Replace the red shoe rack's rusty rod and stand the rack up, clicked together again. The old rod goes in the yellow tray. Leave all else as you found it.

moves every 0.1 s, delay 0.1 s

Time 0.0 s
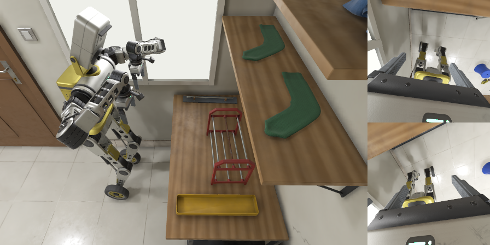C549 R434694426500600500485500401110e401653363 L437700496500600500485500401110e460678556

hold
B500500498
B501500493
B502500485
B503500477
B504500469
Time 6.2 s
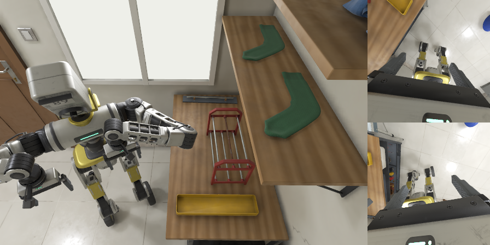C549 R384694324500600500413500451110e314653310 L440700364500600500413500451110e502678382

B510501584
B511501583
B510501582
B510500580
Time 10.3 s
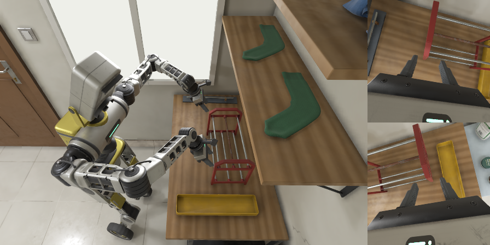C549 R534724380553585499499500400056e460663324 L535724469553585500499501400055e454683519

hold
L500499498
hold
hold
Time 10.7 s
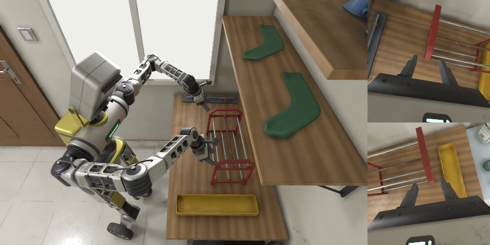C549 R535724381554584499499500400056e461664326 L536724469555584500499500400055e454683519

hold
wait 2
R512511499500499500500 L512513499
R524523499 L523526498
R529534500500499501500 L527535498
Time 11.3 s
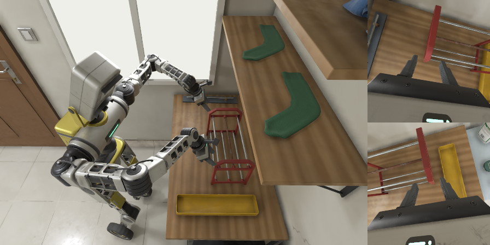C549 R537725381555584500499500400056e462666326 L537726469555584500499500400055e455683518

R526536500 L525536500
R523537500 L522535501
R522535500 L520532500500500500500
R517527500 L515524500
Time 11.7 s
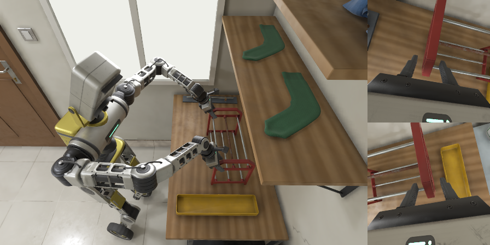C549 R548740381554584500500500400056e465678334 L548741469554584500499500400055e463687514

R510516500 L509514500
R504506500 L504506500
hold
hold
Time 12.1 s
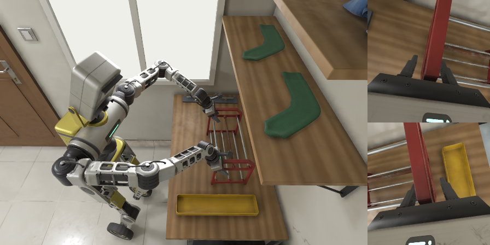C549 R553748381554584500500500400056e466685340 L553748469554584500499500400055e467689512

R500500500500500500460 L500499500500500500460
R500500500500500500460 L500499500500500500460
R500500500500500500460 L500499500500500500460
L500500499500500500483
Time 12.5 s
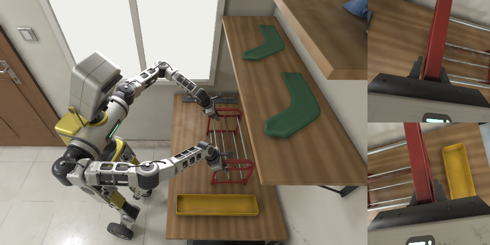C549 R553748380554584500500500400017e466685340 L553748469554584500499500400017e467689512

L500500499499500500500
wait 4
R500500502
hold
hold
R500499502 L500499499
R500497502 L500497499
R500495500 L500495500
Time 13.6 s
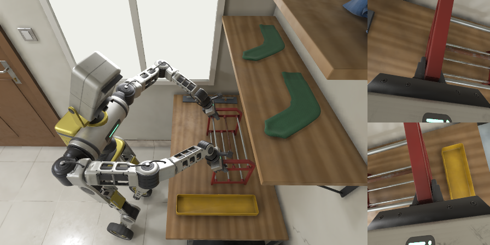C549 R553748380554584499500499400016e466685341 L553748469554584501500501400017e467689512

R500494498 L500493502
R500495495 L500495504
R501498492 L500497507
R502499489 L500499511
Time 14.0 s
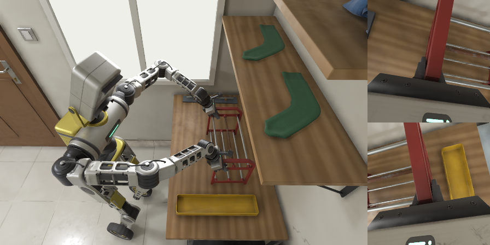C549 R553746380554584499499499400016e466684340 L553746469554584501500501400017e467688512

R502499485 L500499514
R502499480 L500500518
R503499475 L500500522
R500499485 L500500515
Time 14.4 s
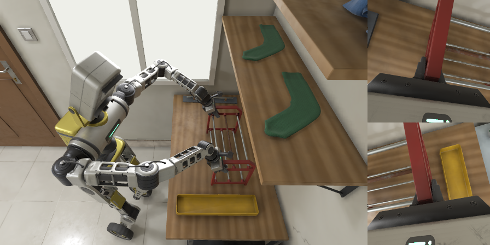C549 R553746376554584499499499400016e466684337 L553746473554584501500501400017e465688513

R500498484 L500500517
R500498488 L500500512
R501499495501501499500
hold
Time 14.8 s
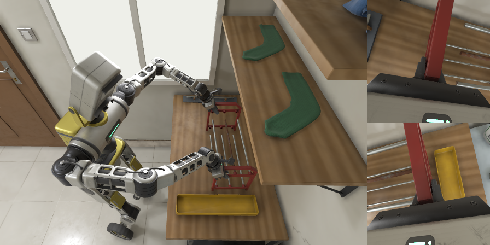C549 R553746370554584499500499400016e465683332 L553746479554584499500500400016e462687515

hold
hold
hold
hold
R491481495502499499500 L491498500500493500500
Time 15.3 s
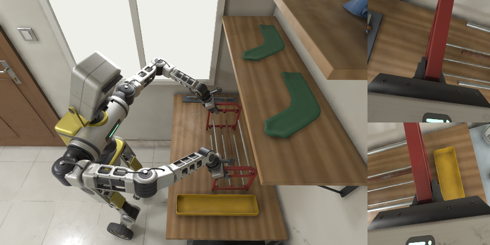C549 R553746370554584499500499400016e465683332 L553746479554584500500500400016e462687515

R482463489502498499500 L483496501500486500500
R476456483501497499500 L479494500501482499500
R472462483501496500500 L479495501501482499500
R468473480500496500500 L480496501500482500500
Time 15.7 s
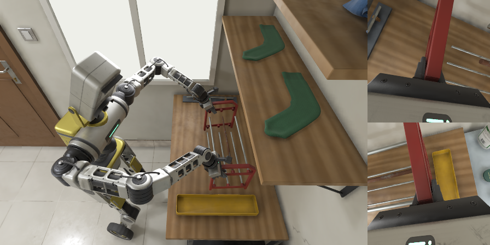C549 R547735366555584501503500400016e462674321 L548745479554584509517500401016e461687516

R463483476500495500500 L480495501500482500500
R459495474501493500500 L480495500500483500500
R459503473501493500500 L479496500500483500500
R458509474500493500500 L479496500500482500500
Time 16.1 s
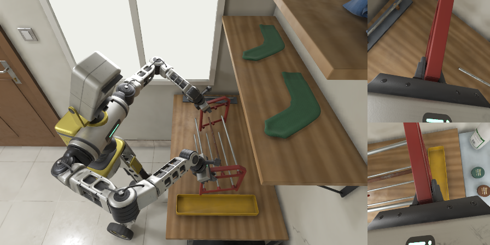C549 R532727357554584506511499401016e452667304 L539743480549584523542500409016e460686516

R461510476500493500500 L479496500501482500500
R475506485501496500500e480499480 L479497500501483500500
L480499500500484500500
L486509500500488500500
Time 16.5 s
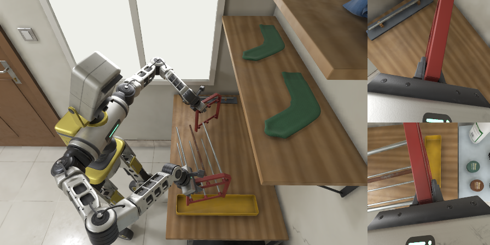C549 R517730348554584510520499402016e440667290 L530741480542583536564501423016e461687515

L492518500500493501500
L496518500500497501500
L499513500500499500539
R499499500 L500506500
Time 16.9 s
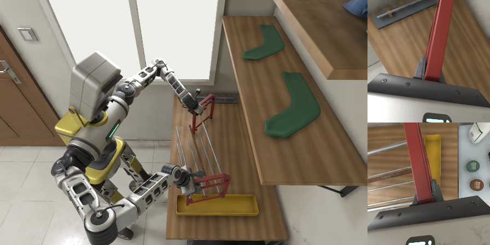C549 R517730348553584510520499402016e440666291 L525747480536584541573502432016e463688514

hold
hold
L500500500
hold
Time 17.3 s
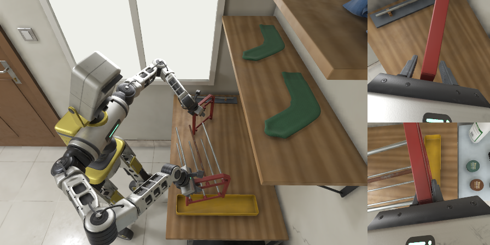C549 R517730348553584510520499402016e440666290 L525748480536584541573501432055e463689514

hold
hold
hold
R500499500
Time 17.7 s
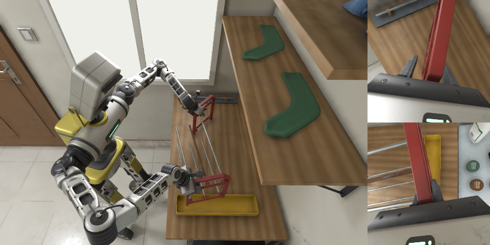C549 R517730348553584510520499402016e440666290 L526749480537584541573501432055e463689514

hold
hold
hold
hold
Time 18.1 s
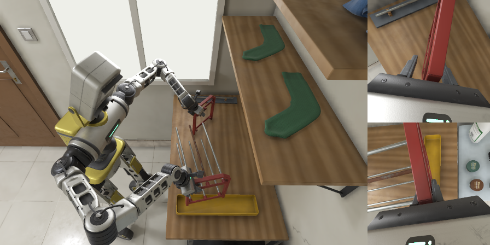C549 R517730348553584510520499402016e440666290 L526749480536584541573501432055e463689514

hold
L492482491
L484464482
L481456478499499500500
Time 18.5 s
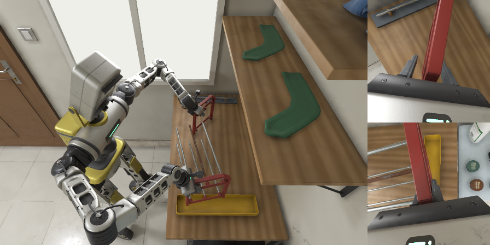C549 R517730348553584510520499402016e440666290 L524746478536584541573501432055e463688514

Re499502499 L482460477498498501485e509492495
L487471475493495502500
L492482474489492503500
R500499500 L495490474486490504500
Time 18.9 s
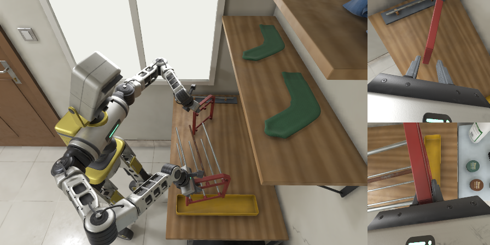C549 R517730348553584510520499402016e440667290 L517730468535586538575499434040e466685512

L497494475485490504500
L498496476485490504500
L498496476486490504500
L498495476486490504500
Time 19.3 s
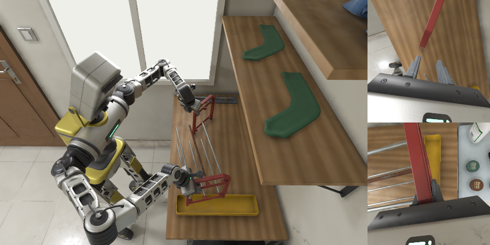C549 R517730348553584510520499402016e440667290 L515726458525594523584491447040e471685509

L498494476485490504500
L498494476485490504500
L498495476486489504500
L498495475486490504500
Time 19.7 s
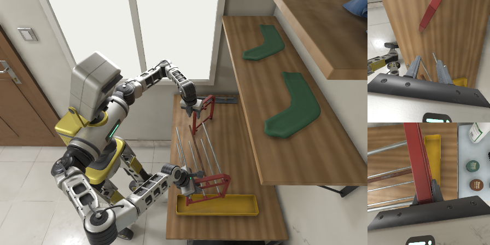C549 R517730348553584510520499402016e440667290 L515724447516598505592487463040e474685507

L498494475485490504500
L498494476485490503500
L499494476486490503500
L499493476486490504500
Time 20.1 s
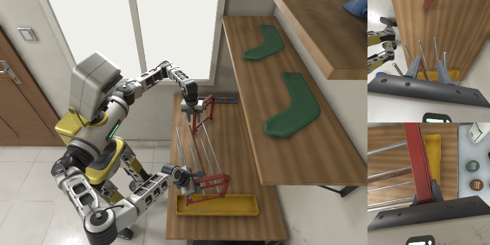C549 R517730348553584510520499402016e440667290 L514722437511598486597486481040e475685506

L499493476485490504500
L499493476485490504500e500498500
L499493476485490503500
L499493476486490503500
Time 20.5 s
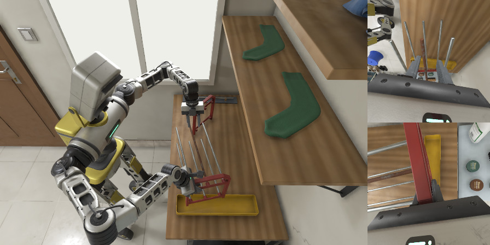C549 R517730348553584510520499402016e440667290 L513719426509594467599490498040e475686506

L499493476486490504500
L500492475485490504500
L500493477486491503500
L499495486491494502500
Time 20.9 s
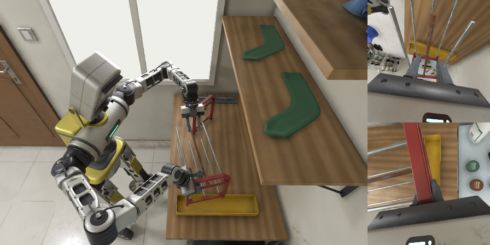C549 R517730348553584510520499402016e440667290 L513716416510586450599497515040e475687506

hold
hold
hold
hold
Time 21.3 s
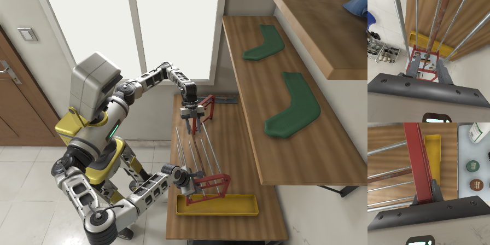C549 R517730348553584510520499402016e440667290 L513714412512582444598500520040e475687506

L502513491
L504526482
L505531478
L504528480
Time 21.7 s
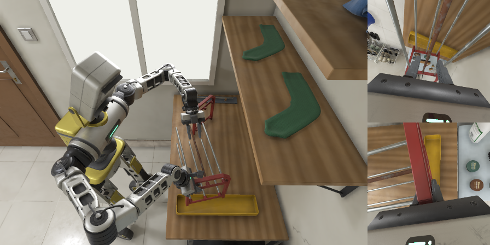C549 R517730348553584510520499402016e440667290 L514721407511582444598500520040e477689504

L502522485
L502514490
hold
L500501499
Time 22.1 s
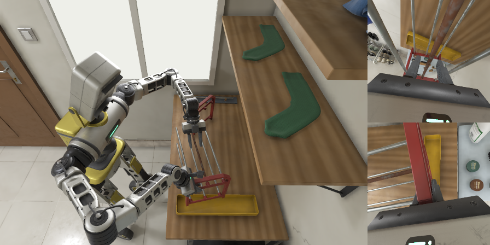C549 R517730348553584510520499402016e440667290 L515730402511582444598500520040e481693499

hold
L500500500500500499460
hold
L500500500500500500500
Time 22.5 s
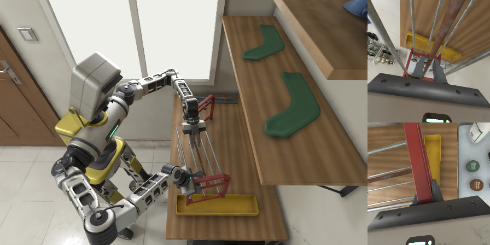C549 R517730348553584510520499402016e440667290 L515730401512582444598499520009e481693499

hold
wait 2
L499500503
L498500507
L498500509
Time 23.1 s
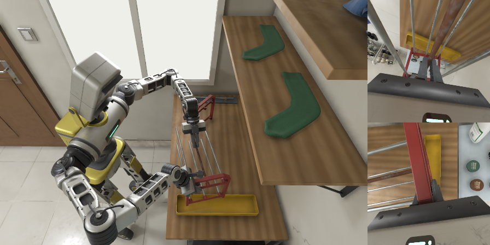C549 R517730348553584510520499402016e440667290 L515730402512582444598500521008e481693499

L498500511
L498500513
L497500511
L497500513
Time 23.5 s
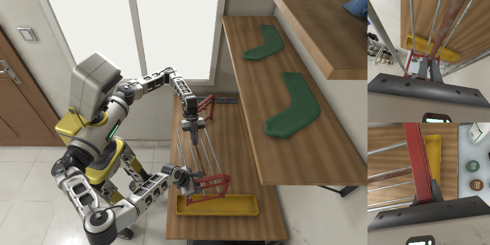C549 R517730347553584510520499402016e440667290 L514730406512582444598500520008e478692502

L497500514
L498500510
hold
hold
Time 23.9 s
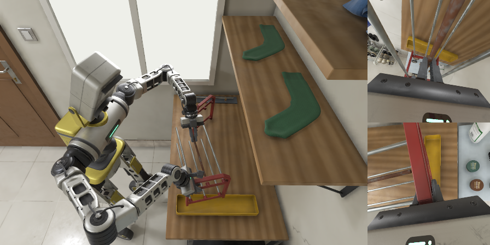C549 R517730348553584510520499402016e440667290 L513730411512582444598500520008e474691506

hold
R494495478501502500500
R489490455501505500500
R489484444501510499500 L499499499
R492479448501514499500e470492483
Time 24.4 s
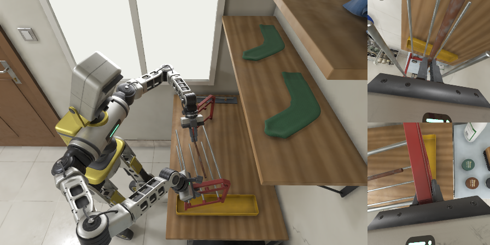C549 R514729338553584509517499401016e434667285 L513730411512582444598500520008e474691506

R496473454500517500500
R500469458500518500500
R501469462501519500500
R502469466501520500500 L500497500
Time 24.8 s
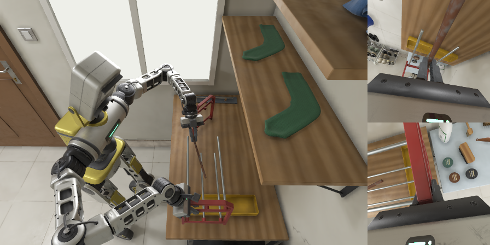C549 R512718318554584496494499400016e423663280 L513730411512582444598500520008e474691506

R502468469501519499500 L500481500
R502468470501519499500 L500469499500499500500
R502469469501519500500 L502490492500495500500
R503469470500519500500 L505521484500491500500
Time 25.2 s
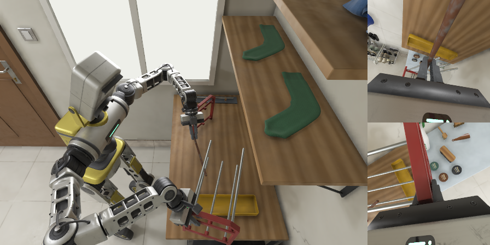C549 R513705304550584481465499406016e421658281 L513723411512582444598500521008e475690506

R503469471500519499500 L508539477500487501500
R502471473500518499500 L510539472500483501500e519515478
R501481483501511499500 L510533470500481500500
R500493494e499495502 L510527469500481500500
